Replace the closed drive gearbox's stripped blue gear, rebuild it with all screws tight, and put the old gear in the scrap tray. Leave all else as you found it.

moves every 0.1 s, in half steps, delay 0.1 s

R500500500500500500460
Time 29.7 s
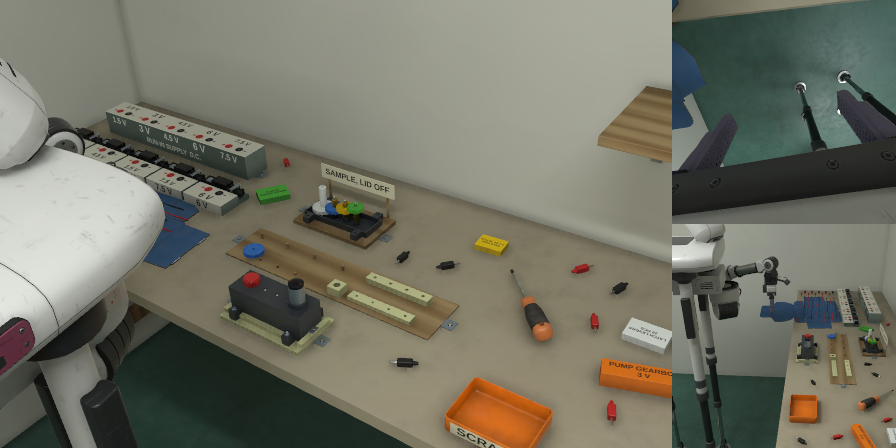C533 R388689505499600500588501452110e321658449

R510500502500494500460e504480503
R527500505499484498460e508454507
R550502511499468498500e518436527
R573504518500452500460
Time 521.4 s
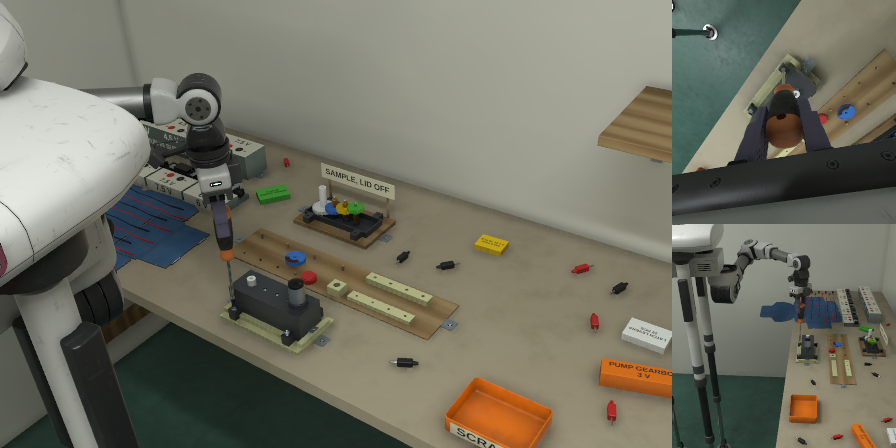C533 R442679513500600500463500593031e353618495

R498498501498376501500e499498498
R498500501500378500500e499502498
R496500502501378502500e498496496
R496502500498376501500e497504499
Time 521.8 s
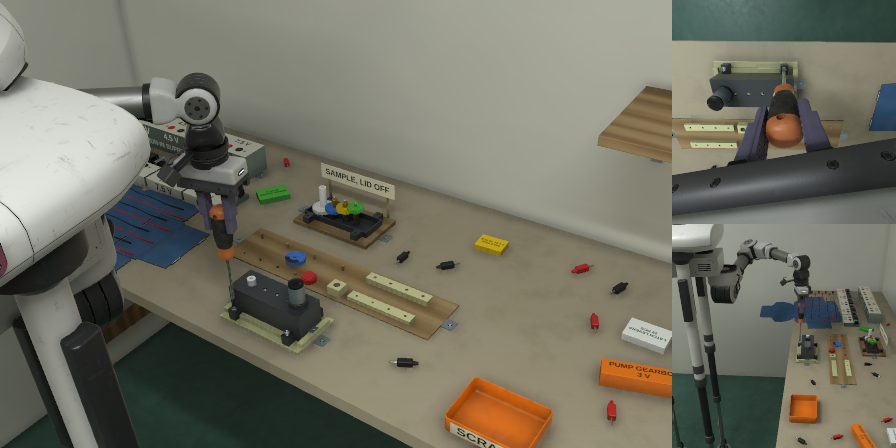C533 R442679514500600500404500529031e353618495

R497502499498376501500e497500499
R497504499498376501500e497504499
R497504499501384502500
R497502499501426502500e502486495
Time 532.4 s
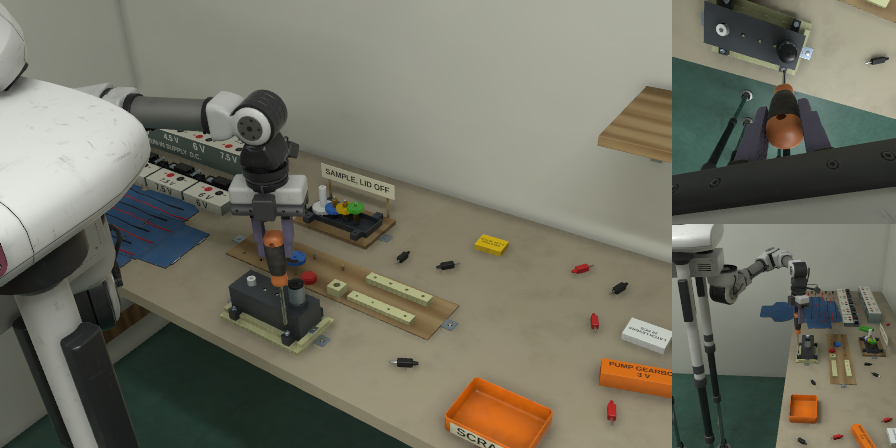C533 R467678493500600500600500510031e378624513

R503508501500436500500
R500510500500494500500
R497510499499548498500
R497510499499584498500e496526506
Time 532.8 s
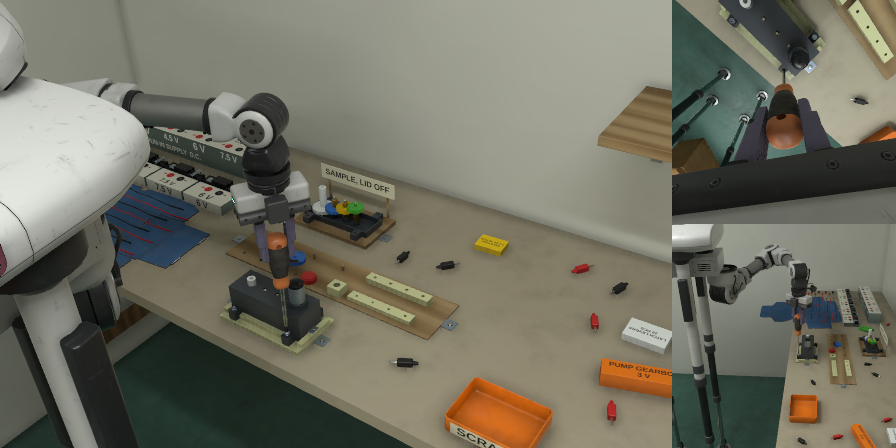C533 R467680493500600500597500523031e378624512

R496508500499606498500e496532506
R496508500499618498500e497542508
R496508502499624498500
R496508502500626500500
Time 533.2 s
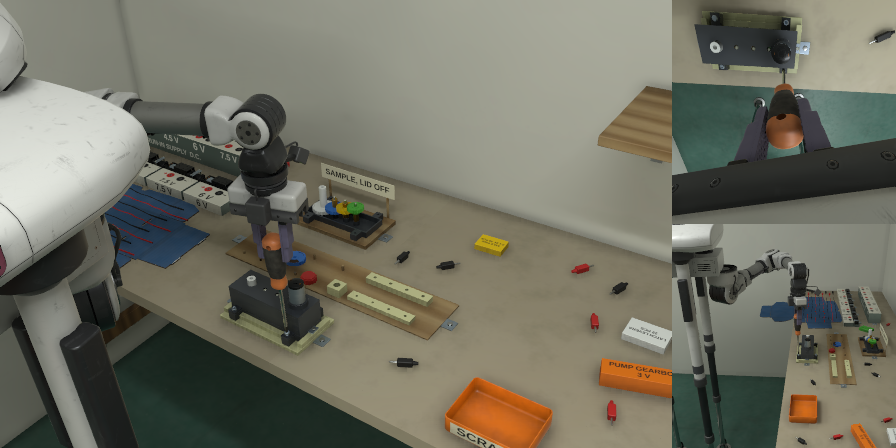C533 R466680493500600500589500455031e378628513

R497506504500626500500
R497506504500618500500
R497506504500576500500
R498506501500530500500
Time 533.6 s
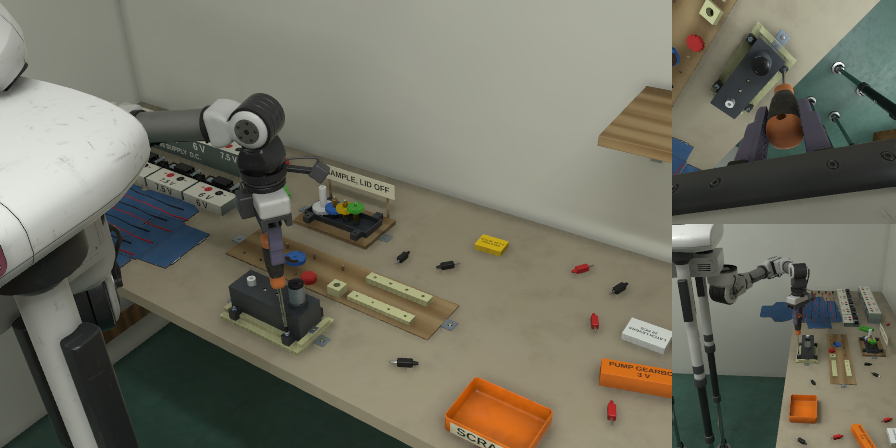C533 R466680494500600500523500403031e379638515

hold
hold
R501492497498452501500
R501482497498402501500
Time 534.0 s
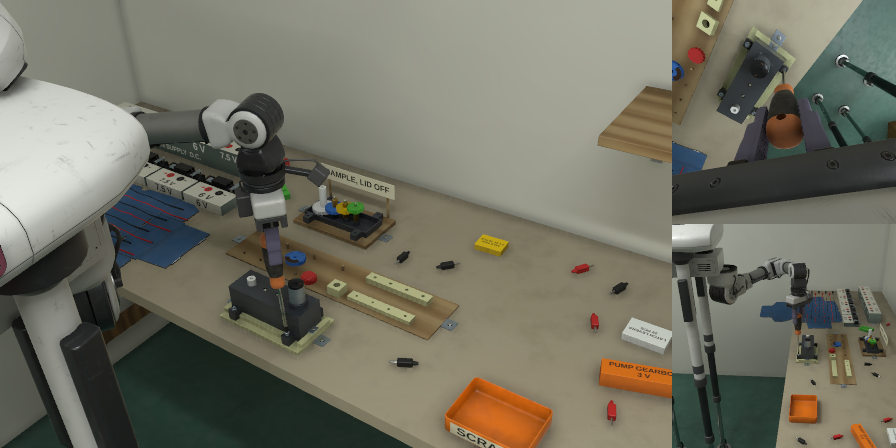C533 R465680494500600500524500403031e378638515

R503484496499378503500
R505496496499376503500
R505502497500376500500
R504502498500378500500
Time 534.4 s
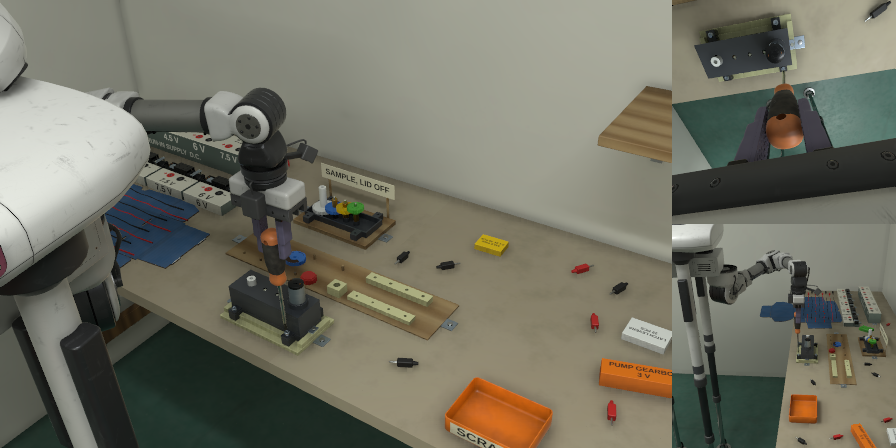C533 R466678493500600500590500456031e378629514

R504500498498378501500
R504498500498376501500e499442480
R505500502501376502500e503470492
R504500505501376502500e503484496
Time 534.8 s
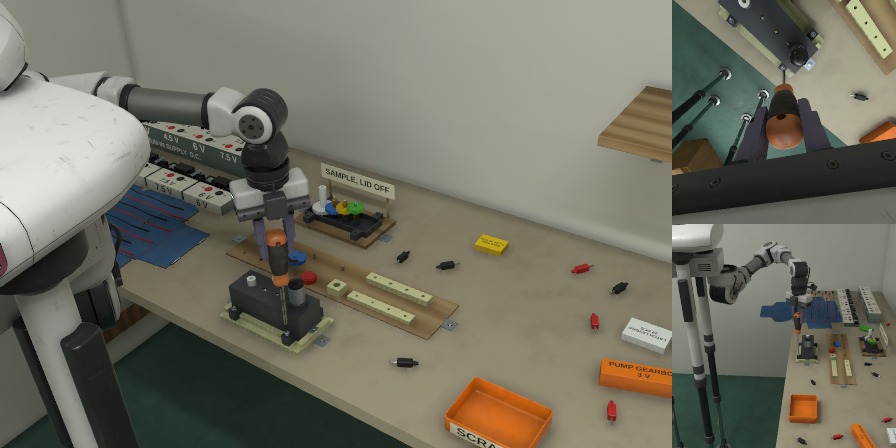C533 R467678493500600500591500542031e378619511

R504500505500378500500e503502501
R503498505500378500500e501494497
R502500504500376500500e503504501
R500500504500376500500e499496498
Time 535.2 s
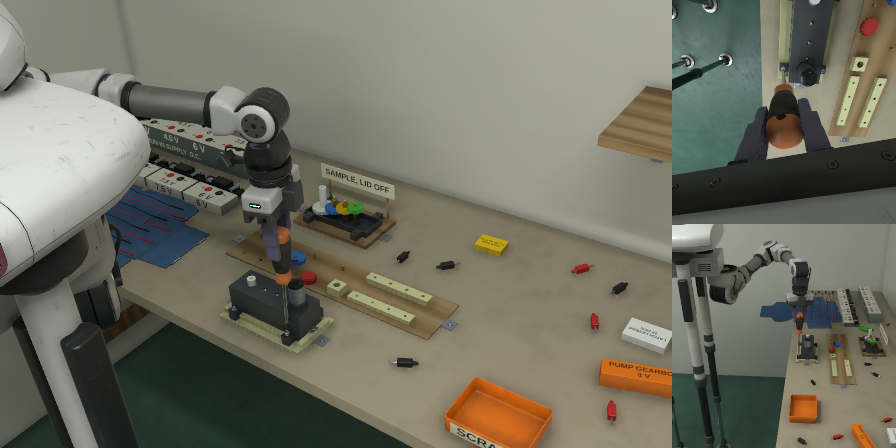C533 R468678494500600500524500597031e378617510

R498500505500378500500e498508501
R498500505499376503500e499496498
R497500504499376503500e496504502
R497500504501376502500e496494497
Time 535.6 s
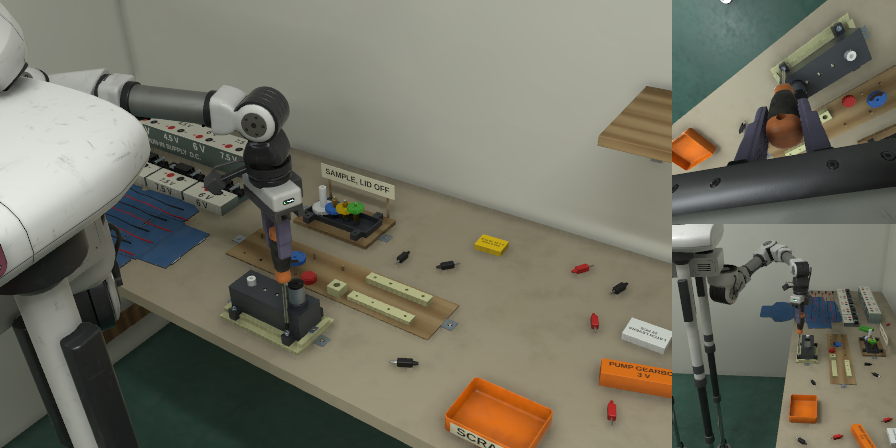C533 R468678495500600500439500579031e378617510

R495500503500378500500e493506499
R494502501500378500500e493494495
R494504501500376500500e495504498
R496506500499386503500e497500499
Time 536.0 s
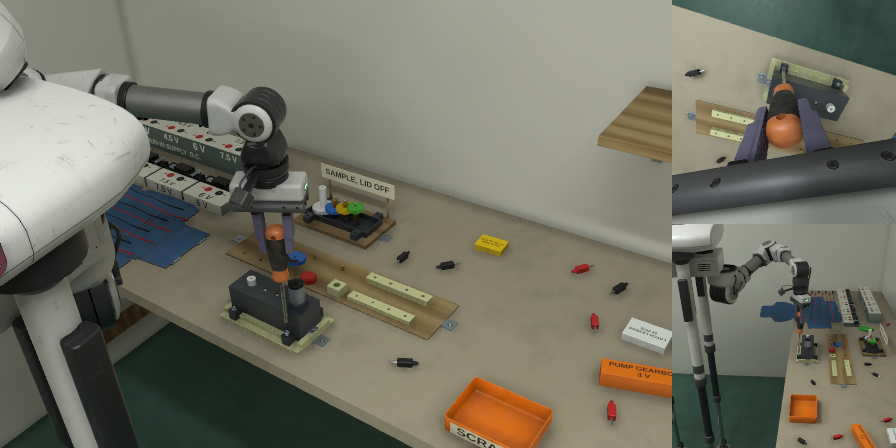C533 R467679495500600500400500502031e377617510

R497508499498436501500
R500508500500494500500
R502508499500548500500
R504508500502584499500
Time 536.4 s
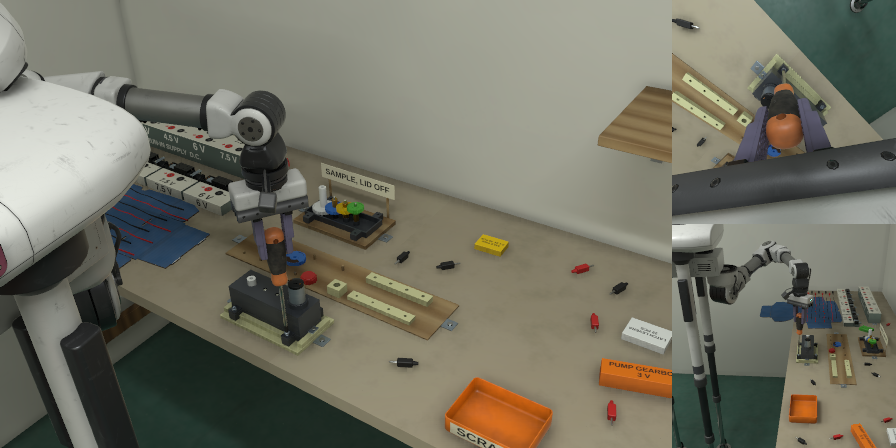C533 R466680495500600500405500470031e376618510

R504508500502606499500
R504508500500618500500e506532513
R504508500499624498500e505532511
R504508498499626498500e508538512
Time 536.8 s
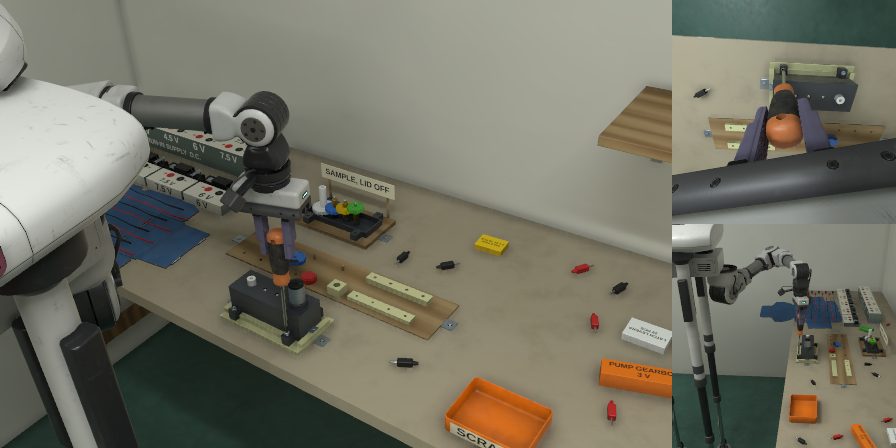C533 R467680495500600500411500545031e378624512

R503508496501626497500e508544512
R503508496501626497500e508548512
R503508496499624498500
R502508495499624498500
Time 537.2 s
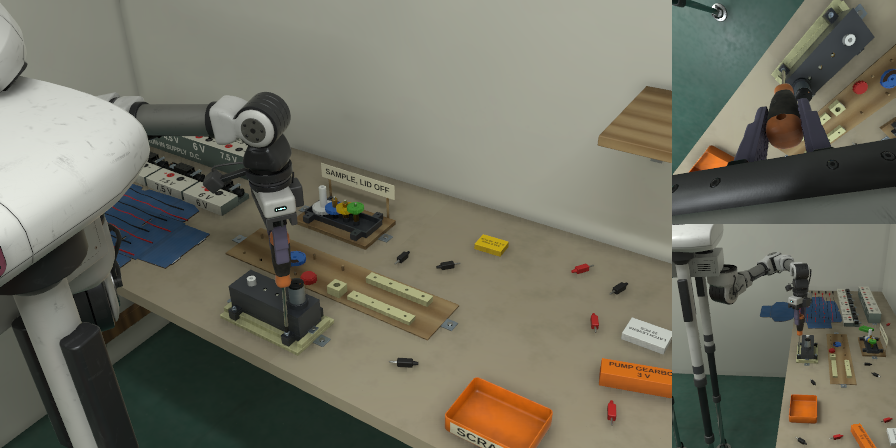C533 R468680494500600500480500598031e379632515

R500508496501626497500e501516502
R497508495501626497500e499504498
R498508496499624498500e496508500
R498508496499624498500e495500498
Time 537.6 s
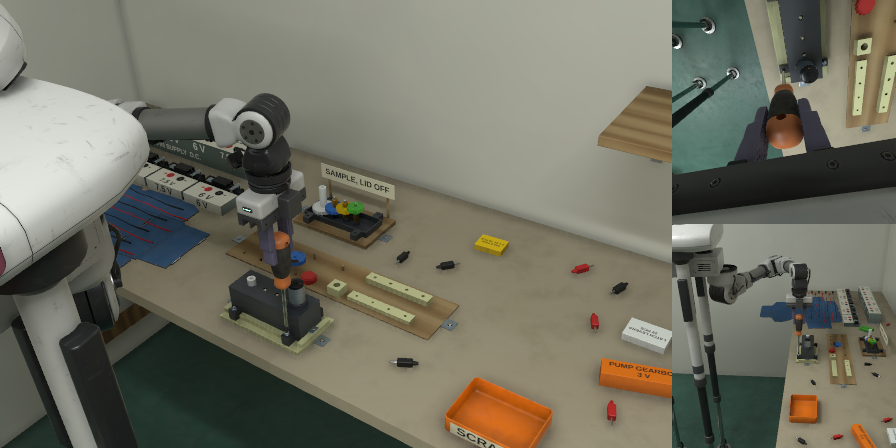C533 R467680493500600500564500577031e380635516

R496508497499626498500e495504498
R495508498499626498500e496516500
R496508500499626498500e492504497
R496508500500624500500e496510500
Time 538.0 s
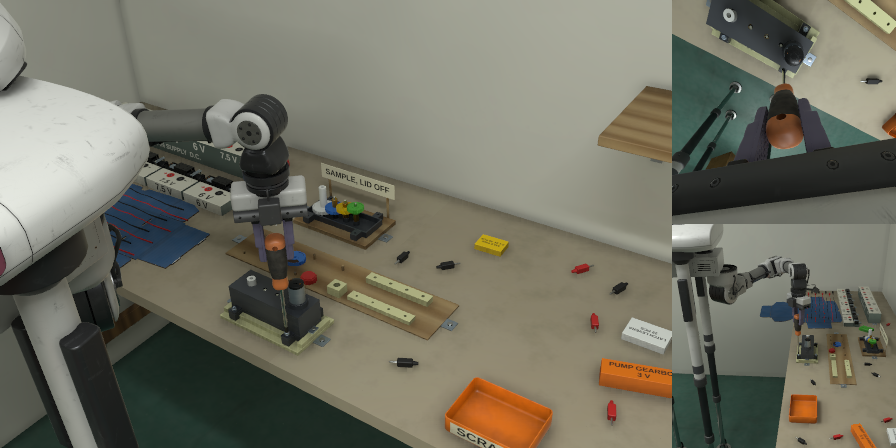C533 R467680493500600500600500498031e380636516

R496508502500624500500e493502499
R496506502500626500500e493502499
R495506504500626500500
R497504504500616500500
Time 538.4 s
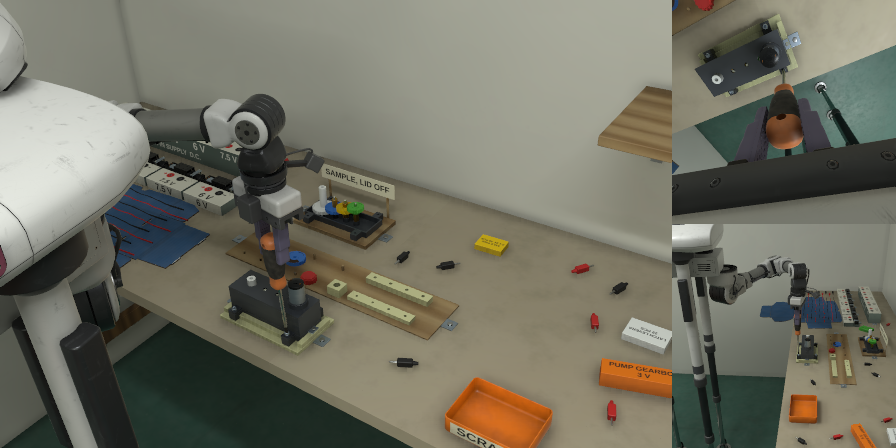C533 R466680493500600500551500414031e379637515

R499504503500574500500
R499504503500530500500
hold
hold
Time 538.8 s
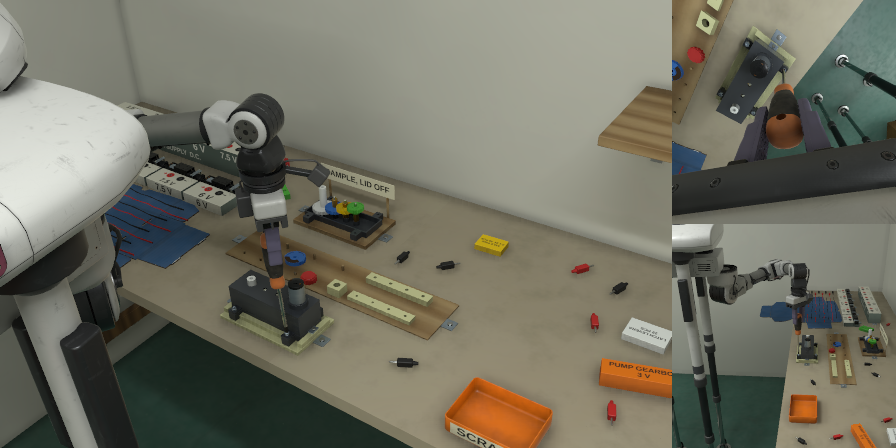C533 R465680494500600500521500402031e379640516

R501492497501452502500
R505482496499402503500
R505484496498378501500e497442490
R505496496500376500500
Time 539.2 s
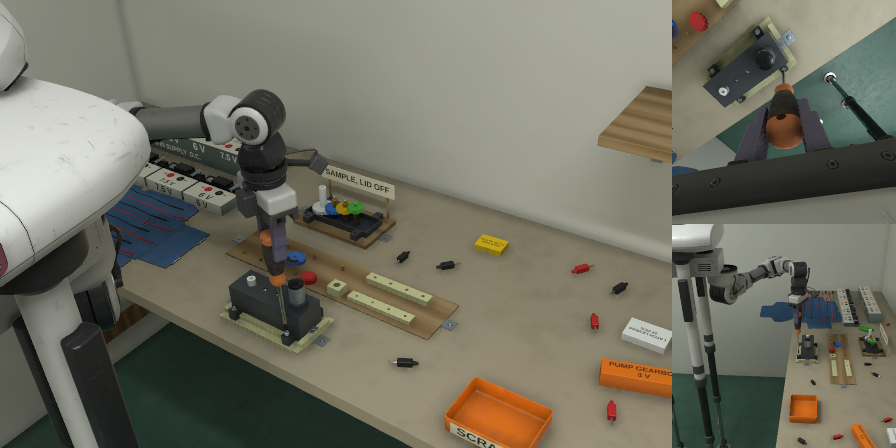C533 R466678493500600500561500421031e379636515

R504502498500376500500
R506502499500378500500
R506500499498378501500
R504500500498376501500
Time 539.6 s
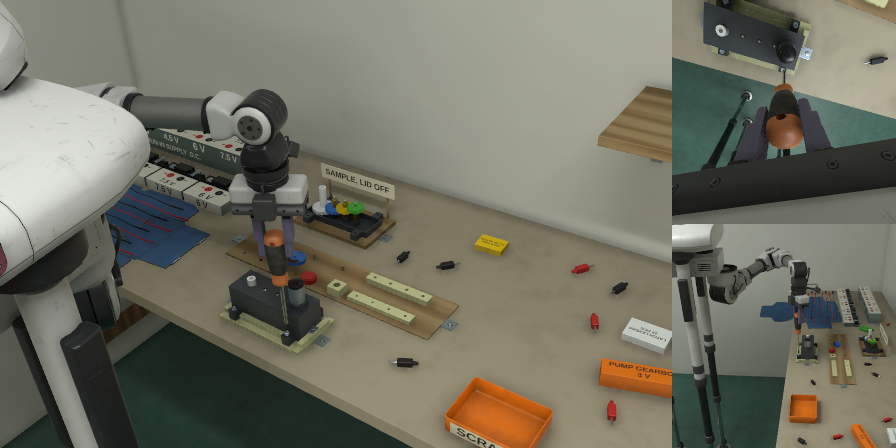C533 R467678493500600500600500499031e378625513

R504500503500376500500
R504498503501376502500e501476493
R504498503501378502500e504492498
R504500505500378500500e502508504
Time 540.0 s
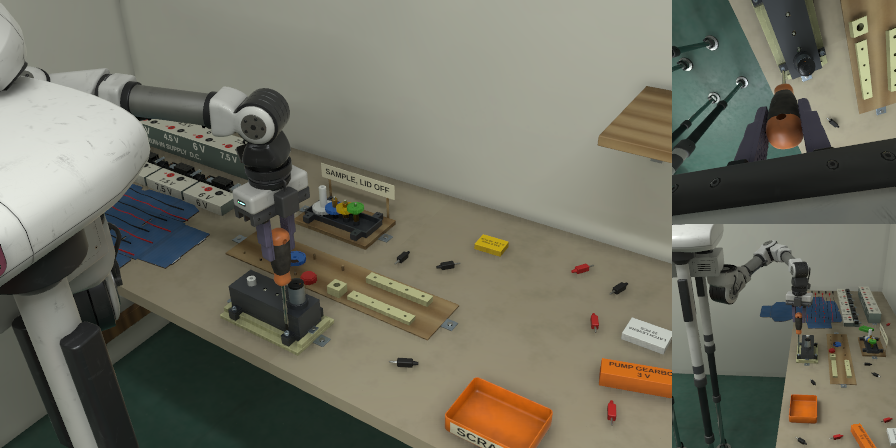C533 R468678493500600500563500578031e378617510

R503500505500376500500e502498499
R500500504500376500500e498504501
R498500505500376500500e496496497
R498500505500378500500e496504500
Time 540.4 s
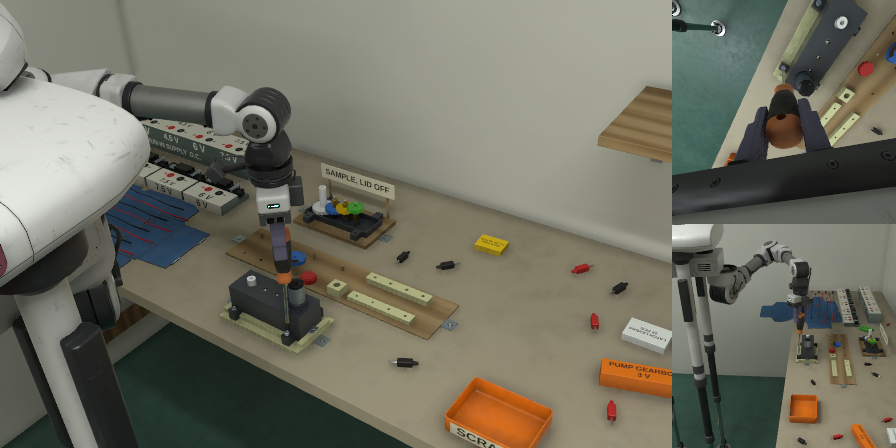C533 R468678494500600500479500598031e379617511

R495500504499378503500e496494497
R496500502498376501500e497502499
R496500502500376500500e496494495
R495502503501378502500e496504500
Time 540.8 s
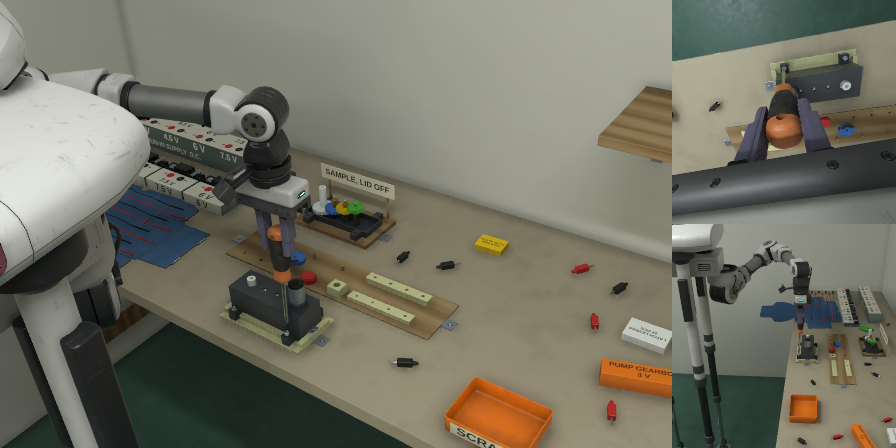C533 R467678495500600500410500545031e378617510

R494504501499378503500e496496497
R496506500500386500500e498510501
R497508499500434500500
R499508498500494500500
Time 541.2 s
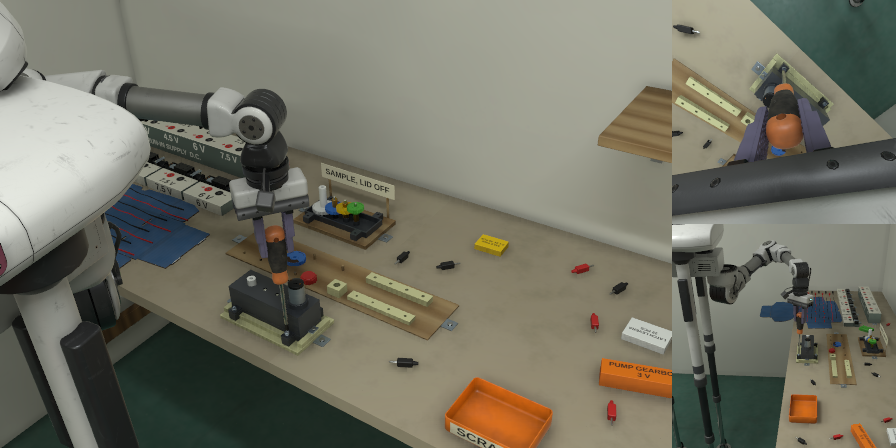C533 R466679495500600500406500465031e377617510

R503508501500548500500
R504508500500584500500e503540516
R504508500499606498500e506534513
R504508500499618498500e505532511
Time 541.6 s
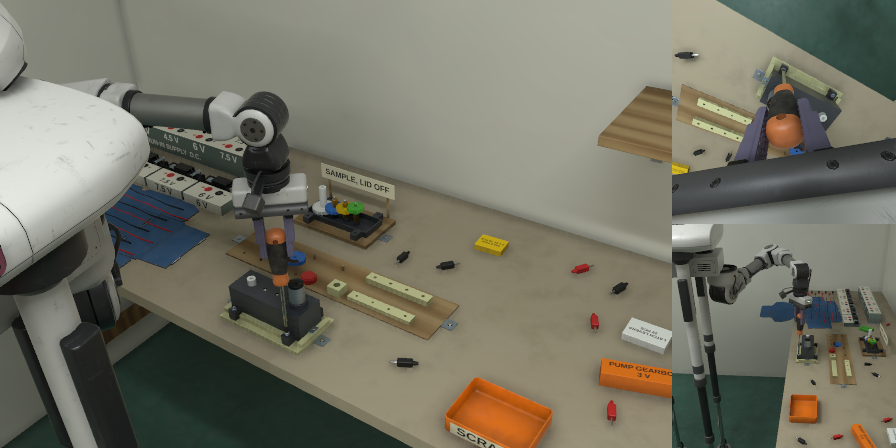C533 R467680495499600500400499503031e377622512

R506508499501624497500
R505508497501626497500
R505508497499626498500
R503508496499624498500
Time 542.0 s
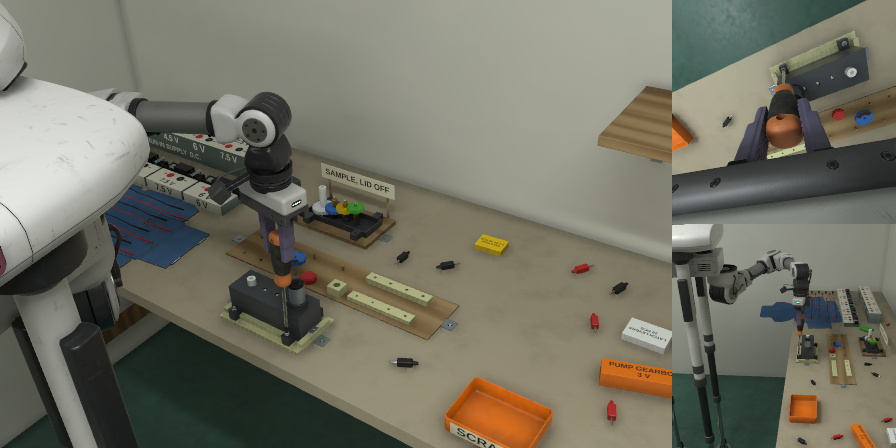C533 R468680495499600500440499580031e379629514

R503508496501624497500
R500508496501624497500
R500508496499626498500e498508501
R500508496499626498500e494508501
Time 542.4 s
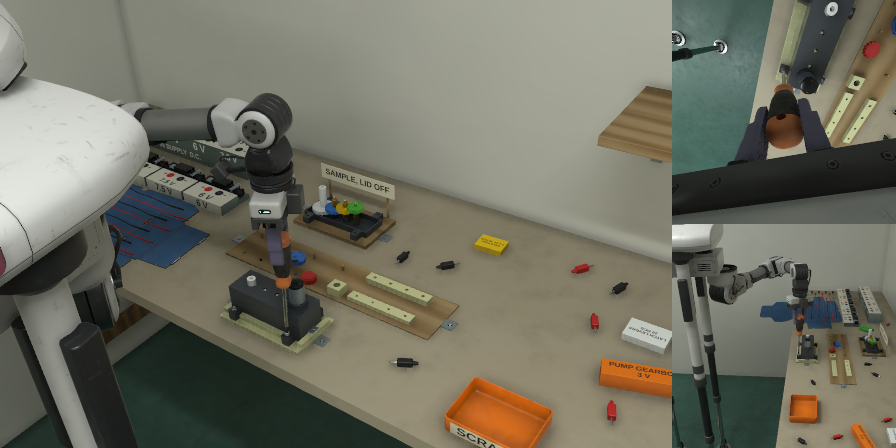C533 R468680494499600500535500594031e381636516

R498508496499624498500e495500498
R498508496499624498500e495500498
R496508497499624498500e491510500
R496508497499626498500e490500498
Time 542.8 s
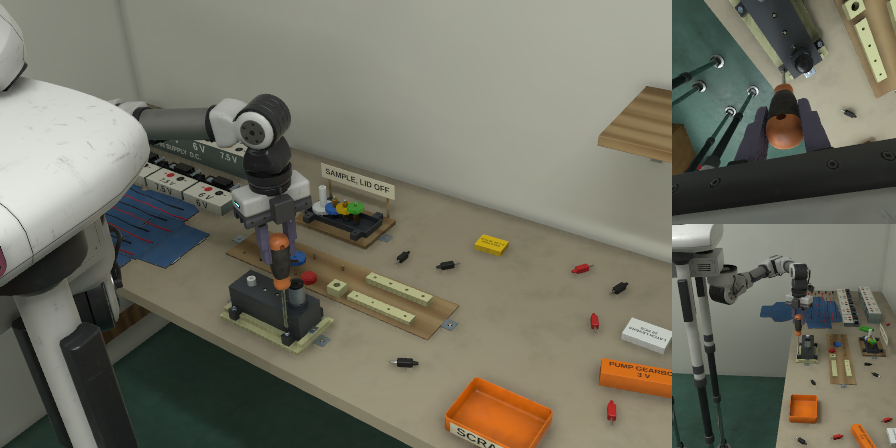C533 R467680493499600500595500531031e380636516

R496508500499626498500e490506498
R496508502499624498500e492502497
R496508502499624498500e492502497
R497508504499626498500e497512499
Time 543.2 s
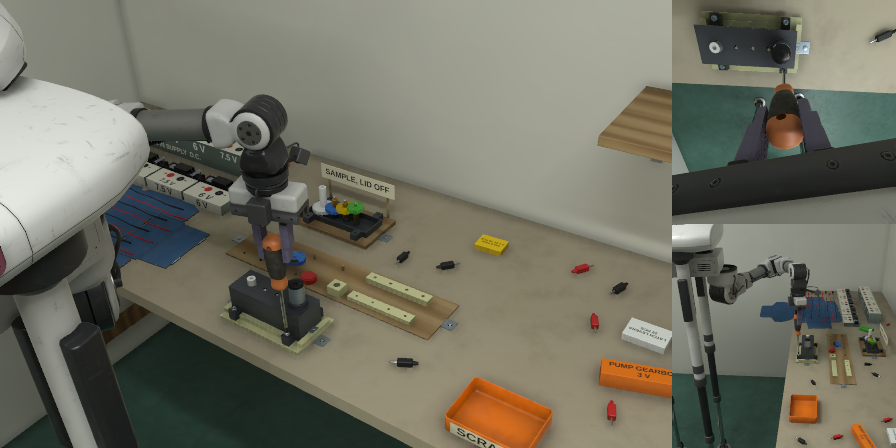C533 R466680493500600500589500455031e379635515

R497506504499626498500e492500497
R497504504499616498500e496502497
R499504503500574500500
R500504500500530500500
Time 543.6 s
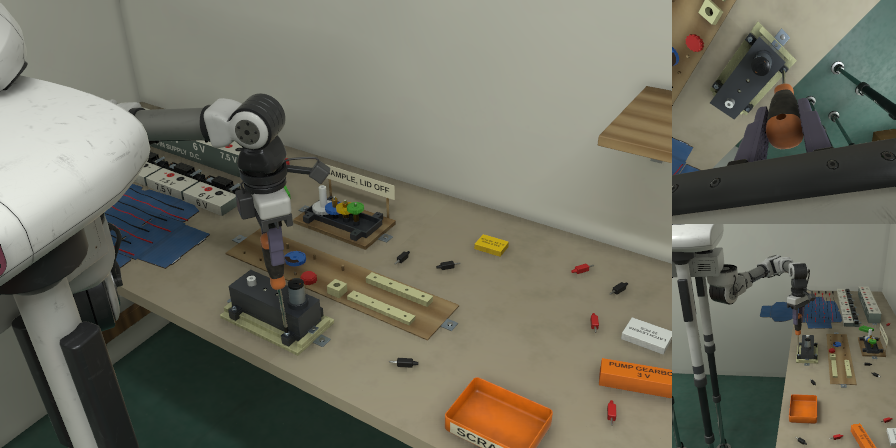C533 R466680494500600500526500403031e378635515

hold
hold
R501492497500450500500
R503482496500402500500
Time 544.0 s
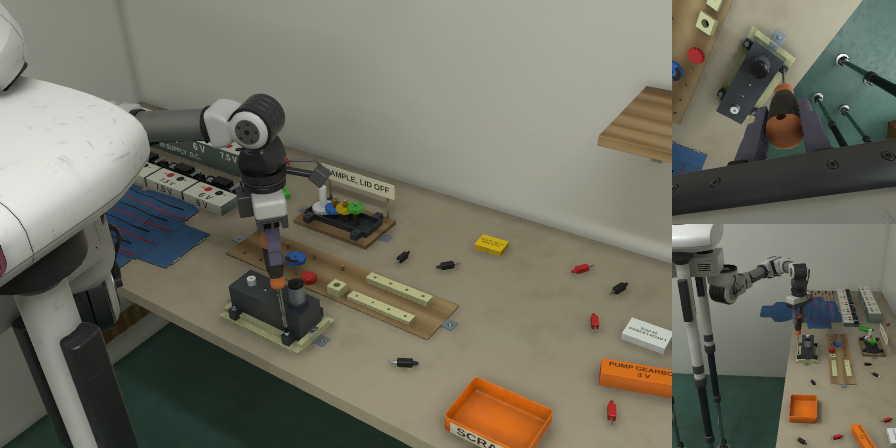C533 R466680494500600500533500406031e378635515

R505484496500380500500
R505496496498378501500e496446487
R504504498498376501500
R504502500498376501500
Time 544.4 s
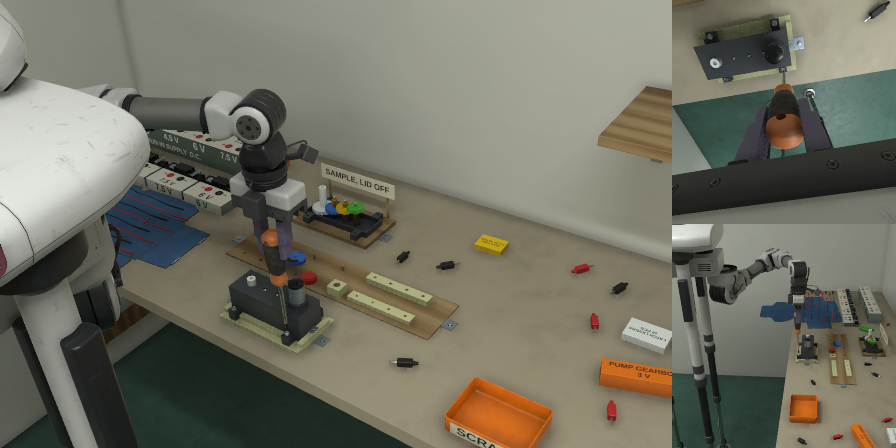C533 R466678493500600500594500466031e378624512

R506500499500376500500
R506498499500376500500e503472492
R505498502501376502500e504486498
R504500505498378501500e502506504
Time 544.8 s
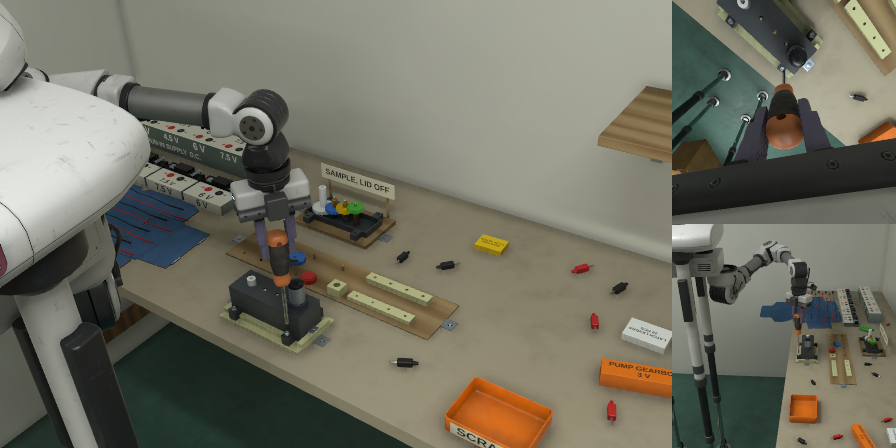C533 R468678493500600500591500542031e378617510

R502500504498378501500e499496498
R502500504500376500500e503504501
R500500504501376502500e499494498
R500500504501378502500e501504502
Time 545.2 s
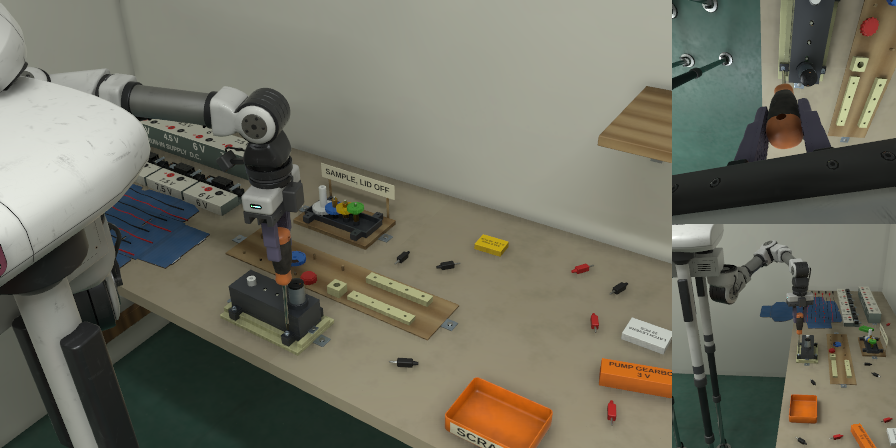C533 R468678494500600500523500597031e378617510

R498500505501376502500e499496498
R500500504500376500500e498504501
R497500504500376500500e496492495
R497500504500378500500e496504500
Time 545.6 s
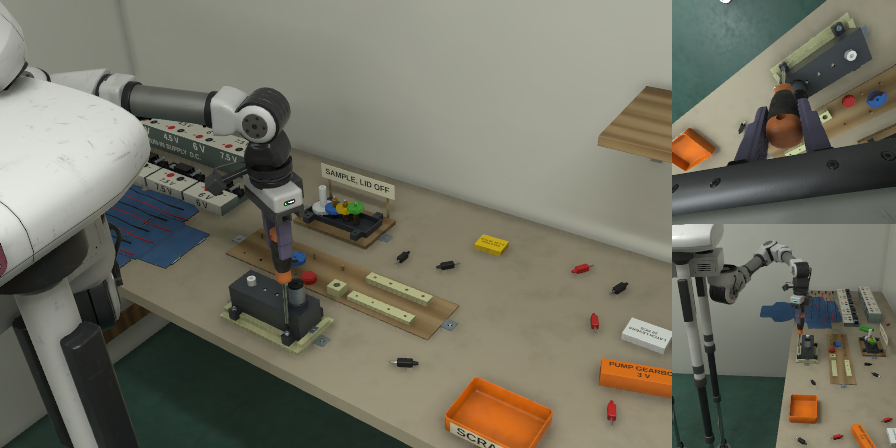C533 R468678495500600500439500579031e378617510

R495500503498378501500e495492494
R495502503498376501500e497506499
R494504501501376502500e496496497
R496504497501386502500e497510504
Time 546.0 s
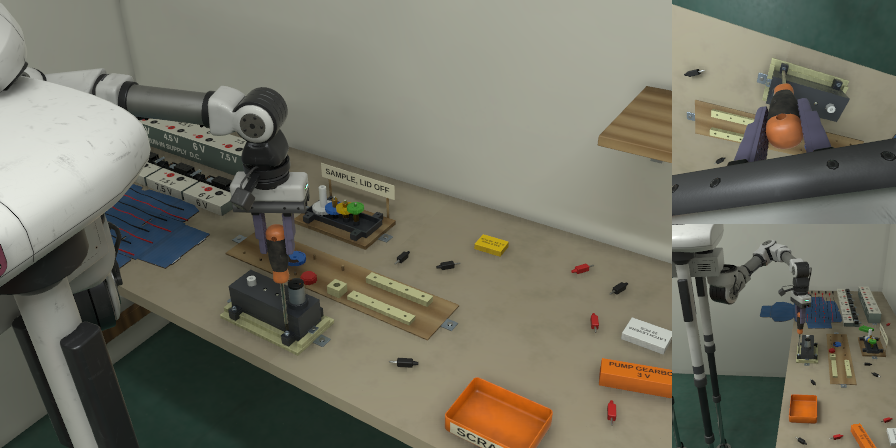C533 R467679495500600500400500501031e377617510

R497506499e499520507
R500510500500496500500
R503510501500548500500
R504508500500582500500
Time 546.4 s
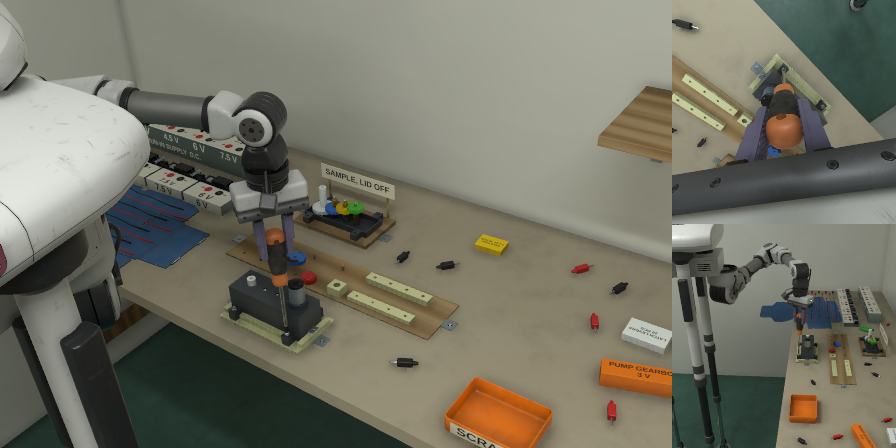C533 R466680495500600500403500477031e377621511

R504508500499606498500e505530511
R504508500499618498500e503530510
R504508500499624498500
R505508497499626498500
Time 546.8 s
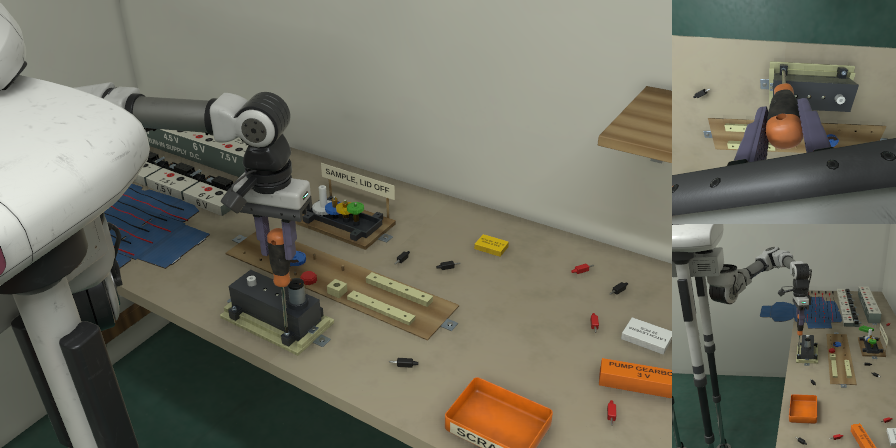C533 R467680495499600500411499545031e378625513

R505508497501626497500
R503508496501624497500
R503508496499624498500
R501508497499626498500e500524504
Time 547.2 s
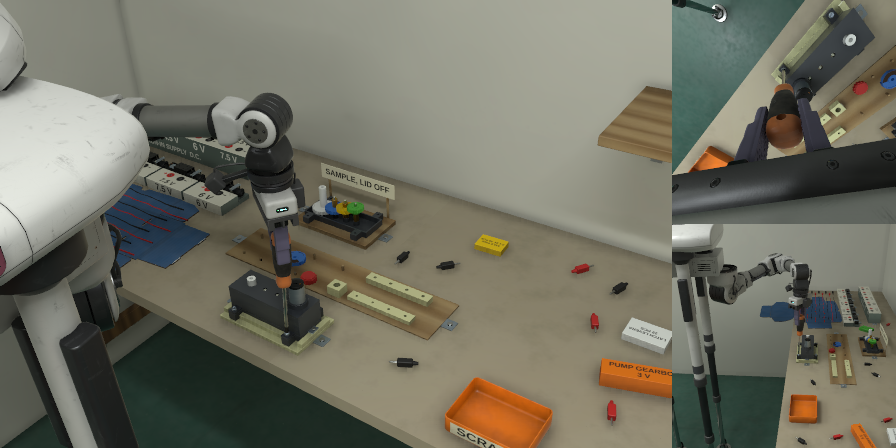C533 R468680494499600500491500600031e381634516

R500508496499626498500e496510502
R498508496500624496500e496518500
R498508496501626497500e493504499
R498508496499626498500e495498498
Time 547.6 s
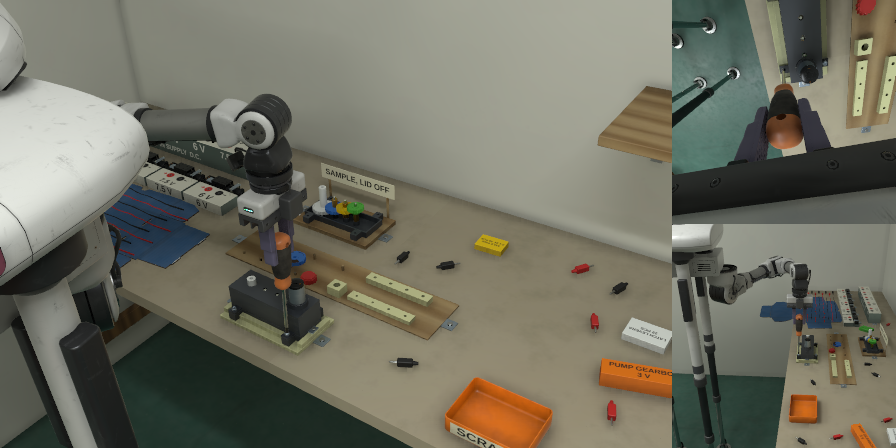C533 R468680493500600500564500577031e381636516

R496508497499624498500e497508499
R496508497499624498500e490500498
R496508500499626498500e493510499
R496508500499626498500e492502497
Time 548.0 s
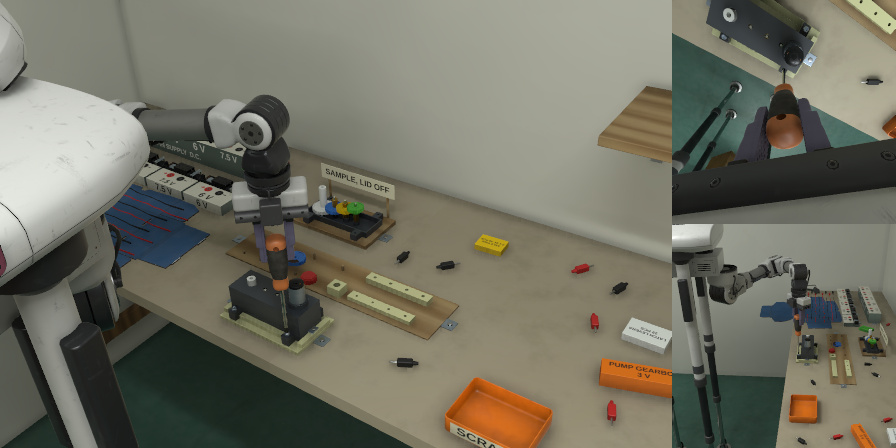C533 R467680493499600500600501498031e380635516

R496508502499626498500e489498496
R497508504499624498500e493510499
R497506504499624498500e492500497
R497504504499618498500
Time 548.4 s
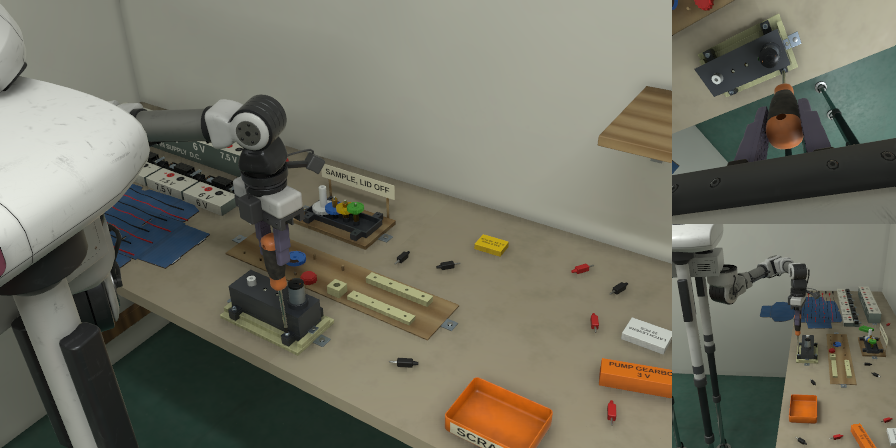C533 R466680493500600500561500421031e379636515

R499504503499576498500e497506499
R500504500500530500500
hold
hold
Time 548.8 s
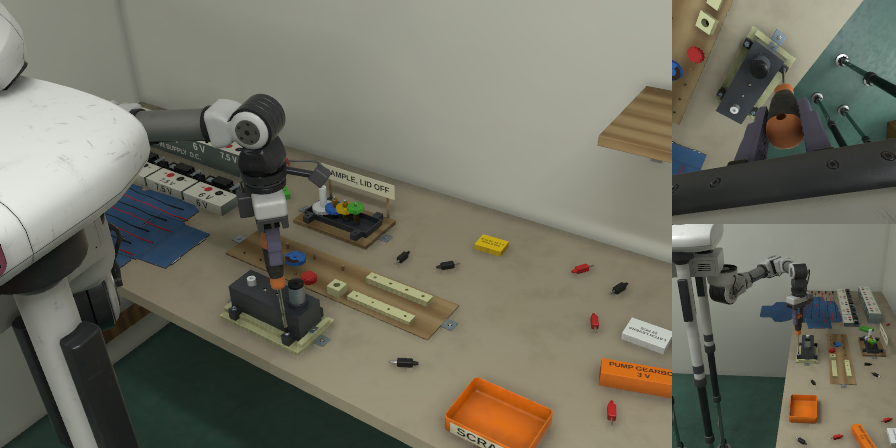C533 R466680494500600500521500402031e378636515

R502492499500452500500
R503482496500402500500
R503484496500378500500
R505496496498376501500
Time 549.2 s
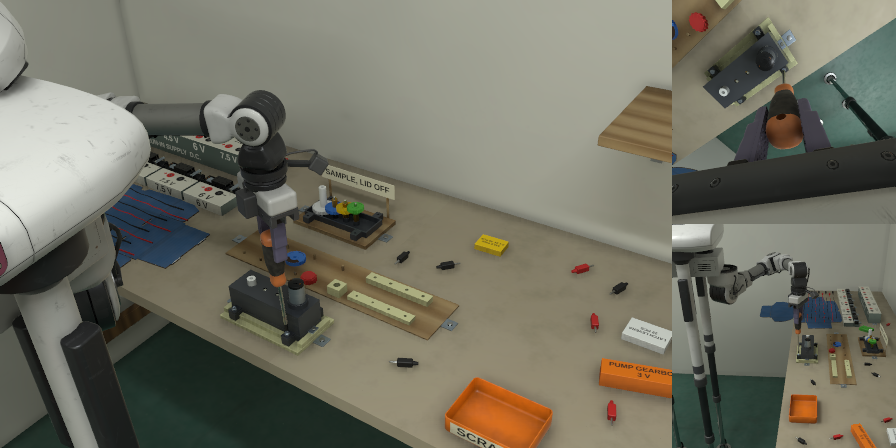C533 R466678493500600500561500421031e378632514

R505502497498376501500
R504502498498378501500
R504500500500378500500
R504500500500376500500e501466488
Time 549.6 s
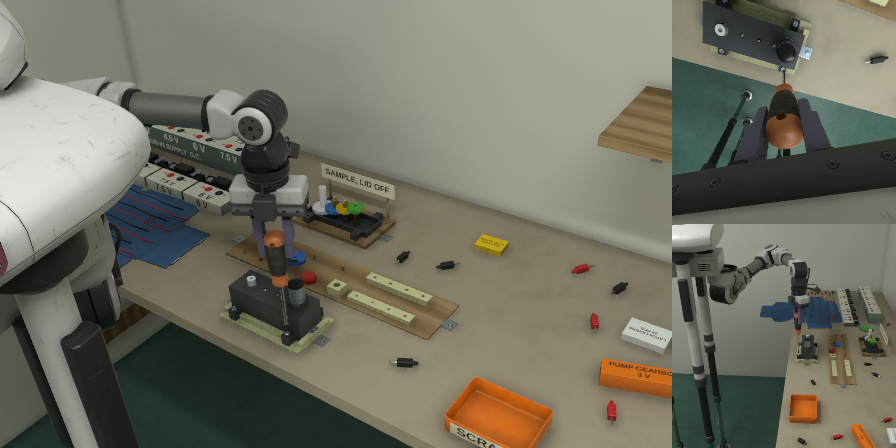C533 R467679493500600500600500510031e378619511

R505500502501376502500e502478495
R504500503498376501500e506498499
R504498505498378501500e500498500
R503500505500378500500e504508503
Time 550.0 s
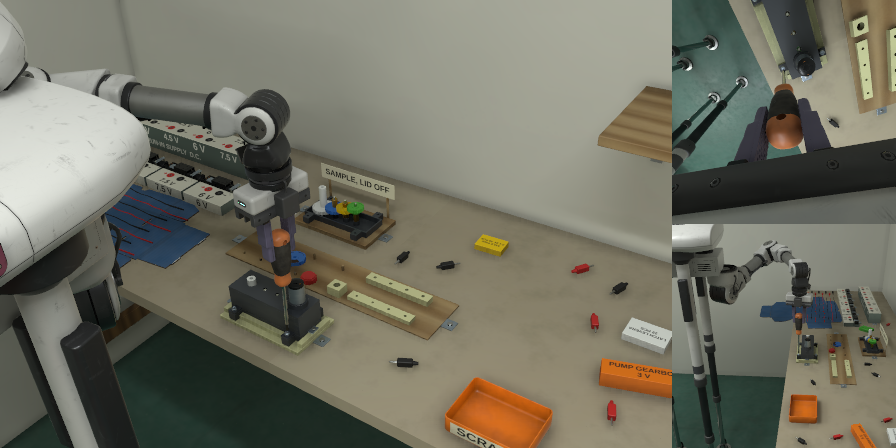C533 R468679493500600500563500577031e378617510

R500500504501376502500e502498499
R500500504501376502500e499506503
R498498505501376502500e501494497
R498500505500378500500e497502499
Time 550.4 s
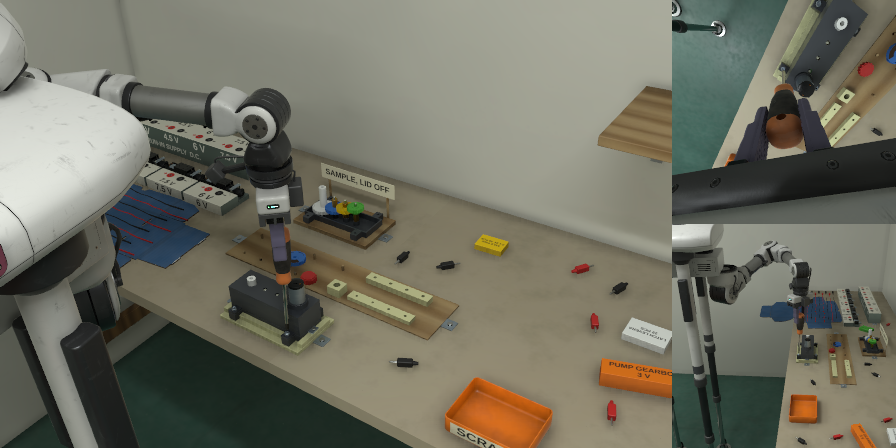C533 R468679495500600500479500598031e378617511

R497500504500378500500e496494495
R496500502500376500500e496506500
R496500502499376503500e499496498
R495502503498376501500e495502498
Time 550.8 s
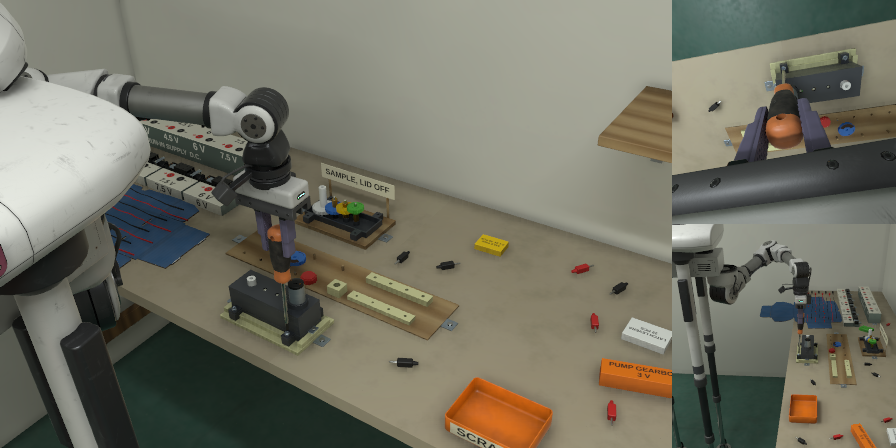C533 R467679495500600500411500545031e378617510

R494504501501376502500e494494496
R495506498501386502500e497512504
R497508499
R500510500500496500500e500526509
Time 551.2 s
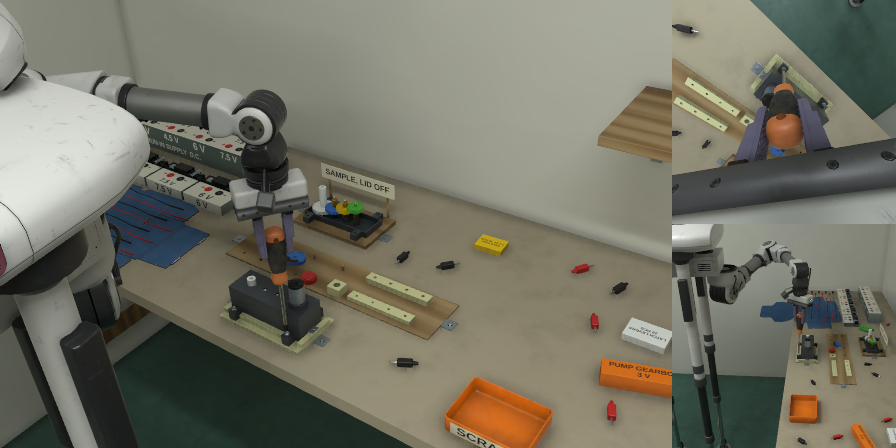C533 R466680495500600500407500464031e377618510

R503508501500548500500
R504508500500582500500
R504508500499606498500e504524509
R504508500499620498500
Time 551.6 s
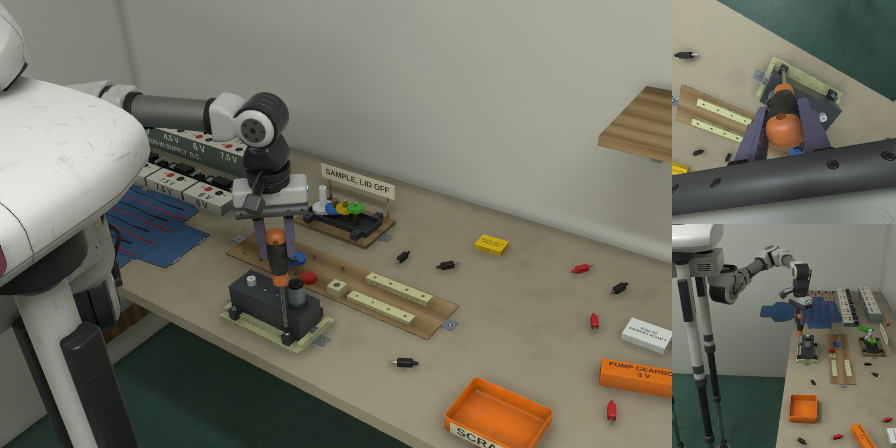C533 R467680495499600500400499503031e378623512

R504508500501624497500
R505508497501624497500
R505508497501626497500
R503508496501626497500
